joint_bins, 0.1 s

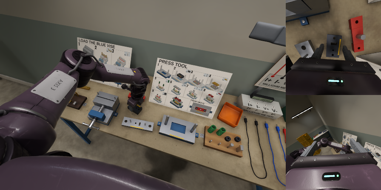R joints 36 48 14 135 -65 20 -63, 403 -96 1502, 35 93 -7, 86 -35 -37, 110. L joints 78 20 -123 61 -57 -2 30, 549 223 894, 4 17 -99, 96 -28 -1, 63. Torso joints 915. Base. Camera 127 23 1618, 57 20 -80, 32 -95 0

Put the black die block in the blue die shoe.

128 128 128 128 128 128 128 255 124 127 131 123 128 127 125 146 128 128 128 128
